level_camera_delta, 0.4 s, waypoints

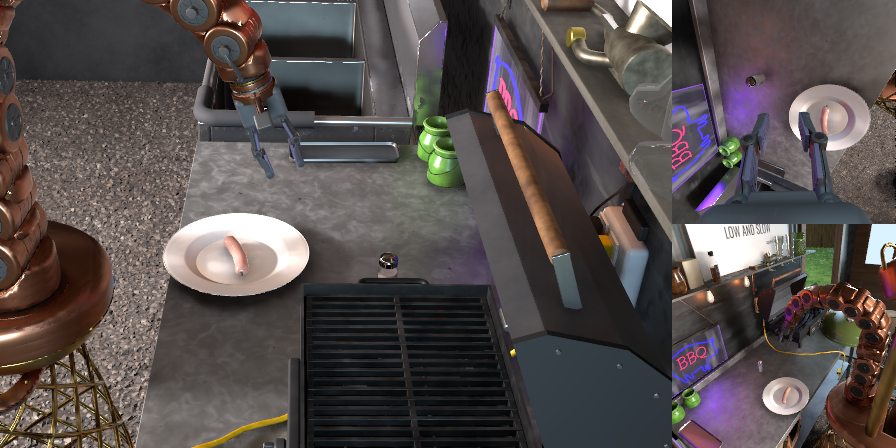R -60 707 1283, 32 95 4, -92 32 -21, 38. Camera 995, 2 54 84, 100 -3 0

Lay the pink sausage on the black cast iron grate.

R446579587496495524500
